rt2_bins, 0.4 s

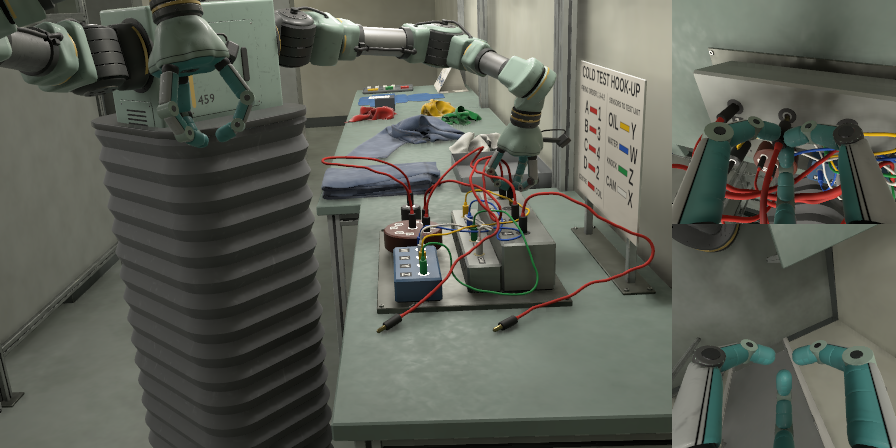R 475 -290 413, 25 -4 -97, 95 -17 26, 22, tips 0 -19 133, 16 10 133, -16 10 132. L 377 523 156, -23 5 -97, 94 -23 -24, 9, tips 0 9 129, 13 -5 134, -14 -5 134. Base. Camera 1193 -758 561, -70 65 -29, 70 71 -8

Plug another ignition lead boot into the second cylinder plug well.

0 128 128 128 128 128 128 215 128 128 128 128 128 128 128 128 128 125 126 121 128 128 128 254 128 128 128 128 128 128 128 128 128 128 128 128
